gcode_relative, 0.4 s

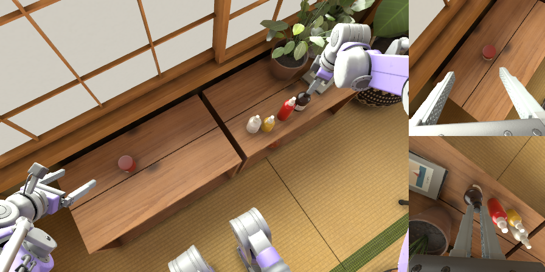R 411 -508 452, 0 1 -100, -51 86 1, 11. L 505 235 521, 34 -40 -85, -76 -65 0, 80. Camera 222 17 1226, 28 -17 -94, -52 -85 0

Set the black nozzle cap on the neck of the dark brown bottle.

T1 G91 G1 X4.7 Y-6.3 Z-7.1 A0.0 B0.0 C0.0 S0.0
T2 G91 G1 X0.0 Y0.0 Z0.0 A0.0 B0.0 C0.0 S80.0
